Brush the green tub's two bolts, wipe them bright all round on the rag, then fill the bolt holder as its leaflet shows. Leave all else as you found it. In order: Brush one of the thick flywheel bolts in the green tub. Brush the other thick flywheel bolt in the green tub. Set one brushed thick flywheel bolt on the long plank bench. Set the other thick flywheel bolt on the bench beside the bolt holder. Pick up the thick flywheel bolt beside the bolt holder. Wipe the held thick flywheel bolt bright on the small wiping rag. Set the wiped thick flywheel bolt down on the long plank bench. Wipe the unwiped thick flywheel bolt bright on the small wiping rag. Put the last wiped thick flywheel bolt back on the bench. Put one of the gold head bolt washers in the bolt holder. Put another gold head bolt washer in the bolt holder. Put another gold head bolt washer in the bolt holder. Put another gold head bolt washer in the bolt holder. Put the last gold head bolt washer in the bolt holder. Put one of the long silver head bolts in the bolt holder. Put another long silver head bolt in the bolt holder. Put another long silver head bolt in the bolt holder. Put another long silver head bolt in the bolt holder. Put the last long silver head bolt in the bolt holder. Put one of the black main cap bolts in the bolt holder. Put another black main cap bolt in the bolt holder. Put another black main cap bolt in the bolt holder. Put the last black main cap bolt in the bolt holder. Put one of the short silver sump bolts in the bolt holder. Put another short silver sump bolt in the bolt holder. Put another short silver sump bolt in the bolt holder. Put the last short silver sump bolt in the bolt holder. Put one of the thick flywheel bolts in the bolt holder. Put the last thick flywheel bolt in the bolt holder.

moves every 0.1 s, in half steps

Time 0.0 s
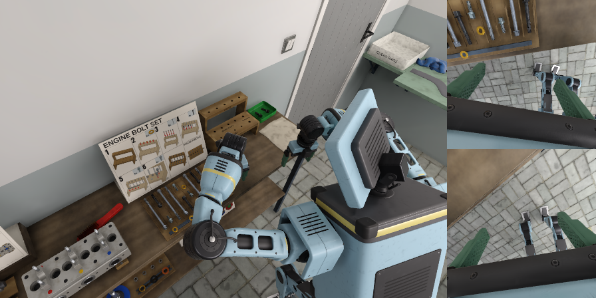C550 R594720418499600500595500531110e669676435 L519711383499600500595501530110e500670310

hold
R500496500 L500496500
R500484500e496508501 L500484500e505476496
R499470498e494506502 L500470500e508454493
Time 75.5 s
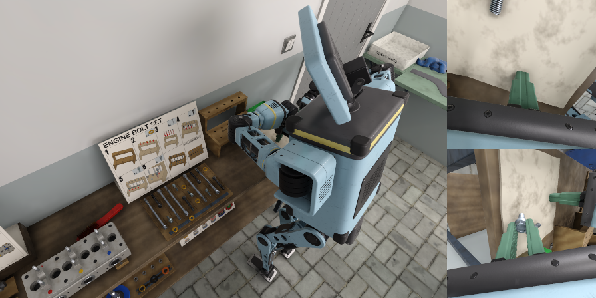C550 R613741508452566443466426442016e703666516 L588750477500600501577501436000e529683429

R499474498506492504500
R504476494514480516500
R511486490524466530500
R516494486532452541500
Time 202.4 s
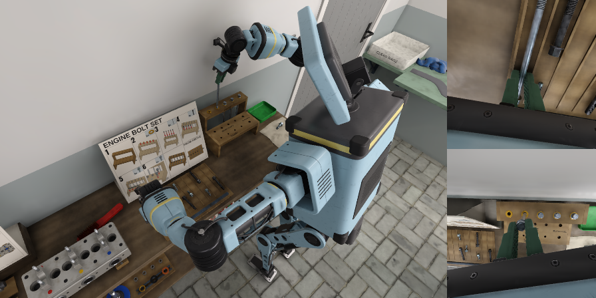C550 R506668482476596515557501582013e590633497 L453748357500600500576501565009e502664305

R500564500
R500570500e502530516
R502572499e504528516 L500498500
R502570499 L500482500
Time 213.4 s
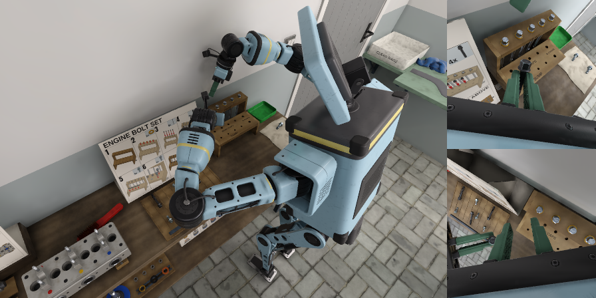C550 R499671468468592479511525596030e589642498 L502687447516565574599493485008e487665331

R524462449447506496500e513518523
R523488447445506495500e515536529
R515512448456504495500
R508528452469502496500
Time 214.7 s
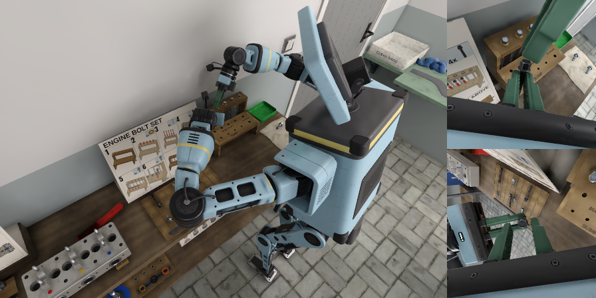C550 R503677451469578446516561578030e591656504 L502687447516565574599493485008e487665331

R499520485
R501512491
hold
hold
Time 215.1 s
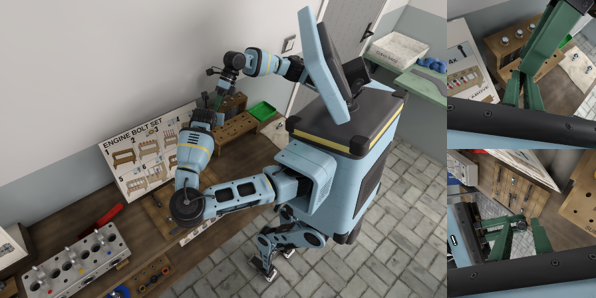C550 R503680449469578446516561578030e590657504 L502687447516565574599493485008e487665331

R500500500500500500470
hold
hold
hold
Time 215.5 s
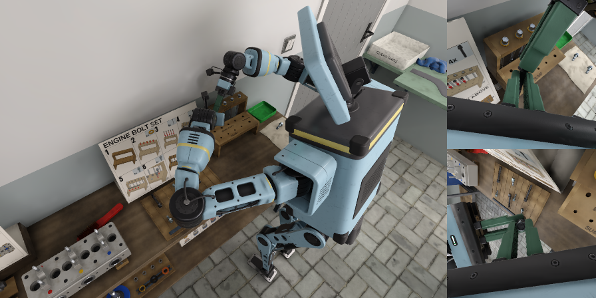C550 R503680449469578446516561578013e590657504 L502687447516565574599493485008e487665331

hold
hold
L500500500500500500517
hold
hold
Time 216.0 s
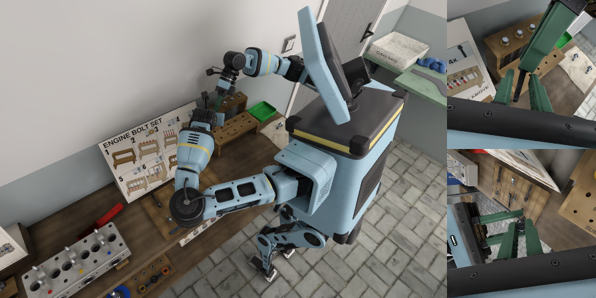C550 R503680449469578446516561578013e590657504 L502687447516565574599493485025e487665331

hold
L500494494
L498486482
R504502505503504497500 L490500466491494499495
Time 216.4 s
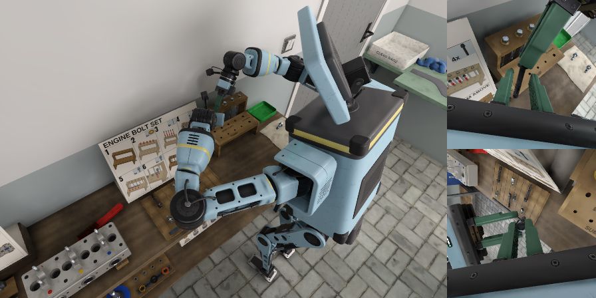C550 R503680449469578446516560578013e590657504 L501685444515566574599493486024e488665329

R510508516507508495500 L478534446477480496500
R521518535515518495500 L473568438465468492500
R538530556526528489500e536470536 L471594438459464492500e505498485
R550536571533536486500 L472604442454462491500
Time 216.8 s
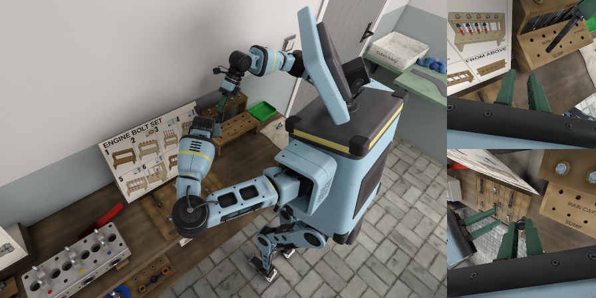C550 R509685458467587464533547582013e595654508 L496702431504583556598487512020e490664323

R554538578536540483500 L472606440454460491500
R555540580536540483500 L474606439454460491500
R557540581536540483500 L473606438454460491500
R557538579536540483500e522466509 L476602441454460491500
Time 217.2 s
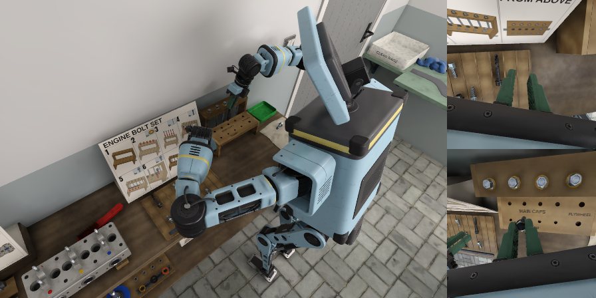C550 R521694476473596499563519576013e603647514 L490725417498597524588490546020e489668326

R555534576537538484500 L477596442457462492500
R542532557527530488500 L483578453466470493500
R524534530514518493500 L490554467477480496500
R509522512507506495500 L493528481487488498500
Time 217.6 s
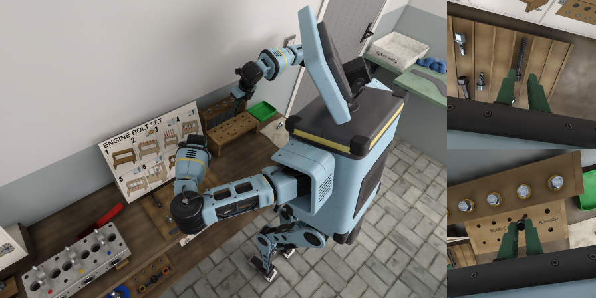C550 R529701486482596520577501564013e605644515 L486740408500600502577499564020e488672331

R503510503
R500502500500500500500
hold
hold
R502510495501500502500 L494506507500502500500
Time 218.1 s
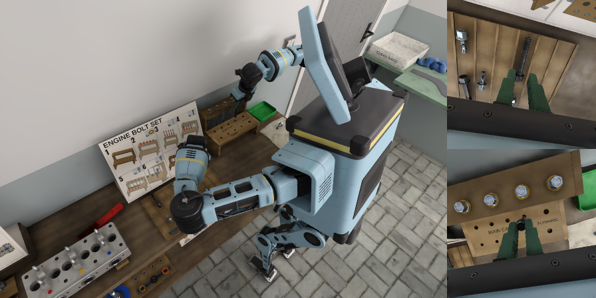C550 R529702486482596521577501564013e605644515 L486740407500600500576500565020e488672331

R504522492499498503500 L489514510
R503526497499498503500 L490526508499502498500
R501522502 L495532504
R498520505 L499528503
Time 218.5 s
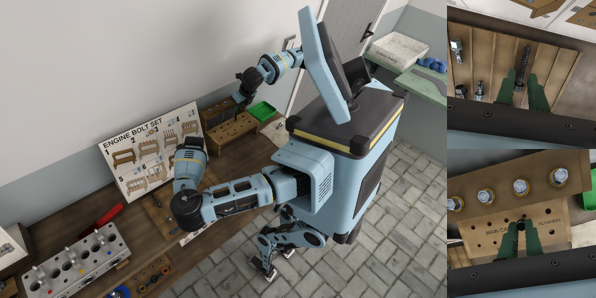C550 R529707486480596520576502565013e606647516 L485746409501600500577500564020e488675334

R496516506 L500518500
R499512503 L502510499
R501510497
L500500500
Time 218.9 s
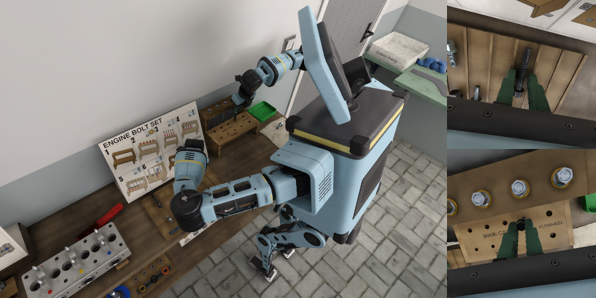C550 R529710486480596520576502565013e605649516 L485748409500600500577500564020e488676334

hold
hold
R500516500e497500499 L500500500500500500479
R500534500 Le498492501
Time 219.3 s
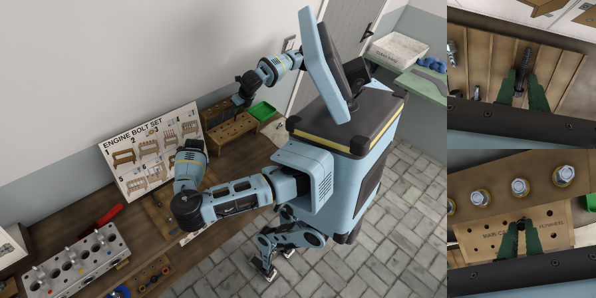C550 R529711486480596520576502565013e605649516 L485748409500600500577500564017e488676334

R500552500
R499560498 L500500500
R502552499
R502530499 L500496500
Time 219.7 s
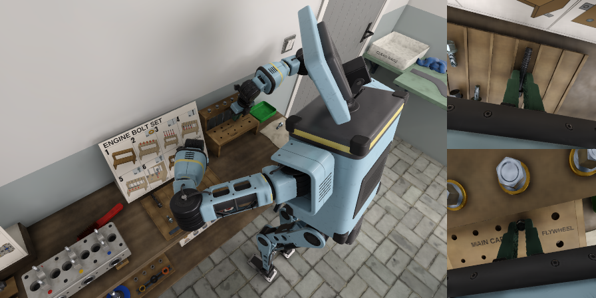C550 R529723486480596520576502565013e604655516 L485748409500600500577500564008e487675334

R502514499 L500484500
R501504497500500500513 L501466502500498500500
L510446509499488492500
R500500500 L520432520499478481500
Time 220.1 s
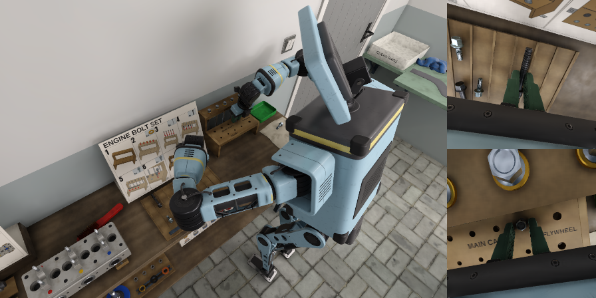C550 R529725486480596520576502565026e604656516 L486741410503600500575498567008e487673334

R498486501 L531434531498466471500
R498468494499500504504 L540446541497456463500
R497450467497504514500 L544452546498452460500
R493436441494510524500e502470499 L542452546498452460500
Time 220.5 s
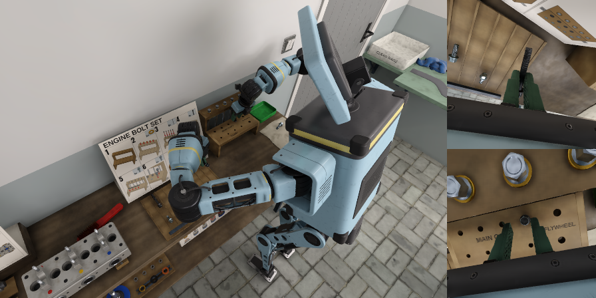C550 R529718483476595519577507564030e605653516 L494728418527596504548483586008e486672340

R489432419491514533500e496470495 L542450546498452460500e494496519
R487434407488516538500e490478489 L541448547498450460500
R488434402487516541500 L539448549498450460500
R488434402487516541500 L539450549498452460500
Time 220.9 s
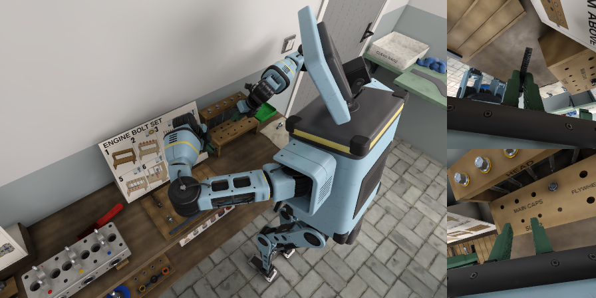C550 R526703464452586516578533553030e602648514 L503717429551584517506476597008e485671343

R488436404487516541500 L538452546498454460500
R485438407488514538500 L534452545500456464500
R478460423490512531500e456494456 L525464533499466473500
R471488443494510524500e460502459 L515476522500478483500
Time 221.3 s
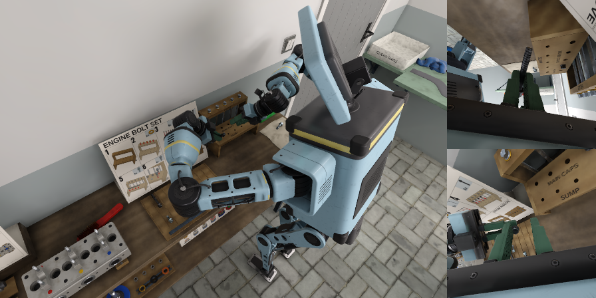C550 R523691444432572515570558541030e594646505 L510707438562570535470481593008e485672343

R471512468497504514500e473514474 L506490511501490491500
R477522489
R487516498 L500500500
R496506499500500500500
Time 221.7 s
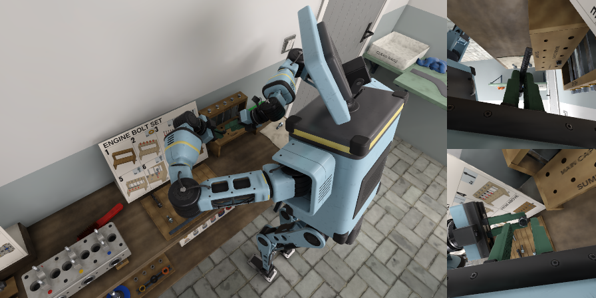C550 R518694440428568516567563539030e589649501 L511706440564567538465482592008e485672343

hold
hold
R494510500
R485520501
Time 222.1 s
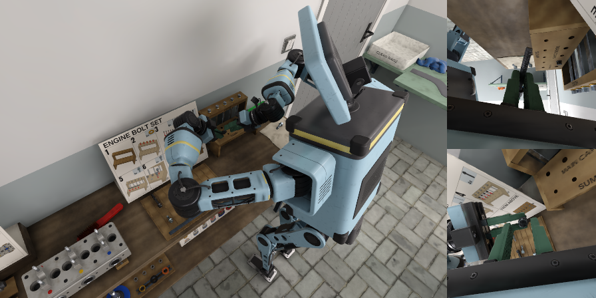C550 R517696440428568516567563539030e589650501 L511706440563567538465481592008e485672342

R483524500
R487518498
R493510498
R497504499
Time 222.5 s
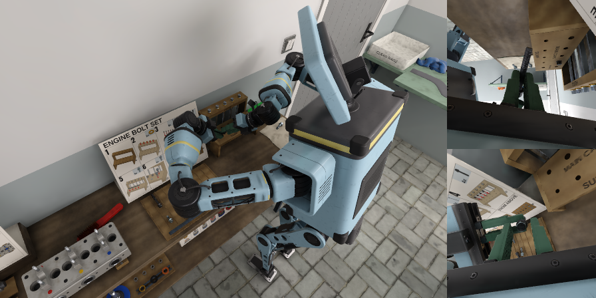C550 R515699439428568516567563539030e588653500 L511706440563567538465481592008e485672343

hold
hold
R500500500500500500470
hold
hold
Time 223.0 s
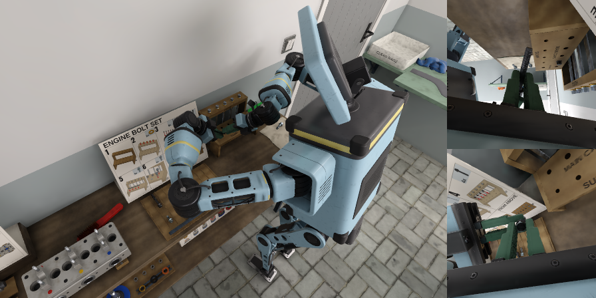C550 R515699439428568516567563539013e588653500 L511706440563567538465481592008e485672343

hold
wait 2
L500500500500500500517
hold
hold
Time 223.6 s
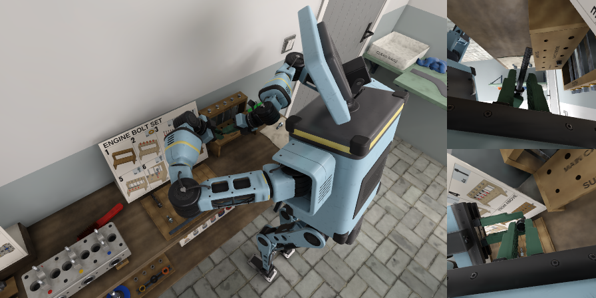C550 R515699439428568516567563539013e588653500 L511706440564567538465481592025e485672343

hold
L495496498
L486486492
R501500508501498496500 L475488473500506506495
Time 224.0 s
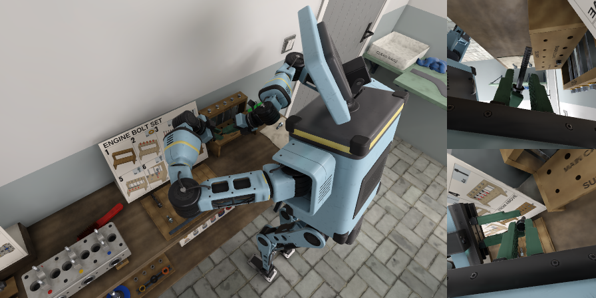C550 R515699439428568516567563539013e588653500 L509705439564567538465482592025e485672342

R504500522502496489500 L464504447500518517500
R506500547507492478500e521474522 L458526426500530528500
R509500576510486464500 L460548414500538534500
R512500598513482453500 L463562409499542539500e511490460
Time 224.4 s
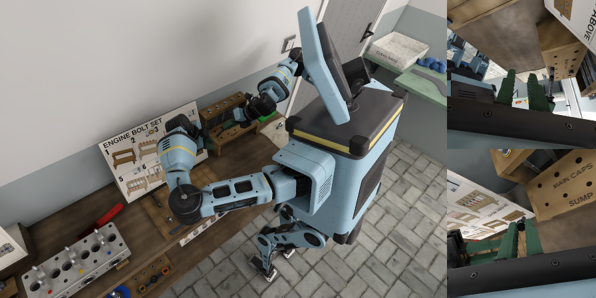C550 R516699450440578515574548546013e593648505 L501710424556579525488477597020e486670335

R516498609515480448500 L463564409497542539500e513488455
R516498609514480446500 L460562408497542539500e516490451
R516498603513480448500 L460562408497544539500
R512502581511484460500 L459560411500544540500
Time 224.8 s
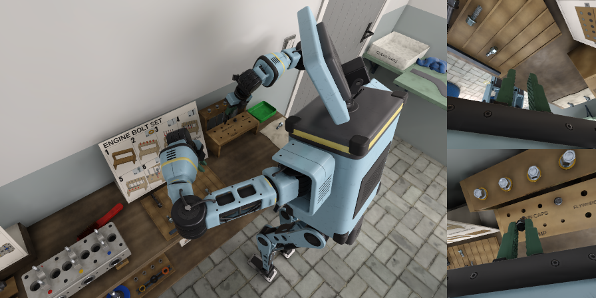C550 R519699473472594518578512561013e598643509 L492724404536593509527481594020e490668324

R509516548508490476500 L459562411499542539500
R505518519505496490500 L460558414499540539500
R500508506 L462554420499540537500
L468542435498532530500
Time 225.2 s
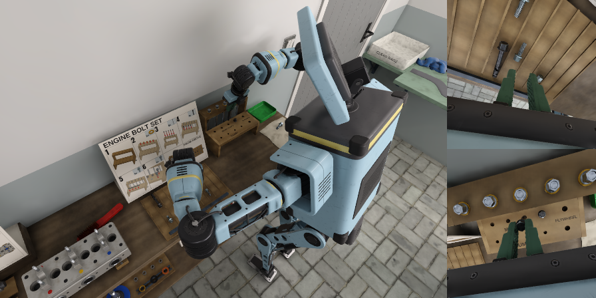C550 R520701480482596520576501565013e597644508 L484736385510600501559494580020e497666311

L478528457499522520500
L489516476500512511500
hold
hold
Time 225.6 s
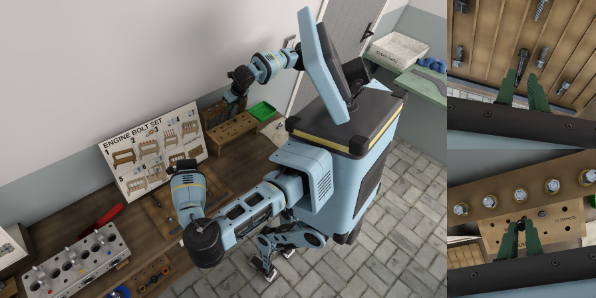C550 R520701480482596520576501565013e597644508 L481741378500600500568500573020e500665307

hold
R504512494 L494508502
R507524491502498499500 L491518503
R506528493 L491526505
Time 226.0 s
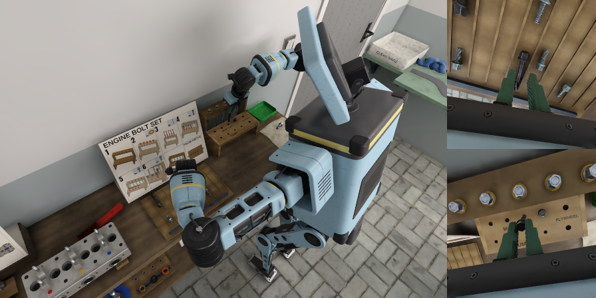C550 R521704479482596520576501565013e597646509 L480742379500600500568500574020e499665308

R502524499 L491528505
R499522503 L494526502
R498518505 L500520500
R499512503 L500510500
